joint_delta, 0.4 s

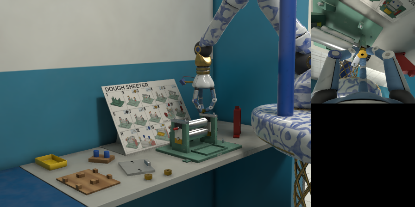R joints -80 27 -31 119 22 39 97, 293 323 154, 1 0 -100, 48 -88 0, 18, tips 0 -19 145, 14 9 145, -14 8 145. Torso joints 589. Base. Camera -1122 774 407, 97 -17 -15, -18 -98 -3

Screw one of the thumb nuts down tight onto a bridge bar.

R398536374499600530966485t500520489i477487485m521485485 B500500500
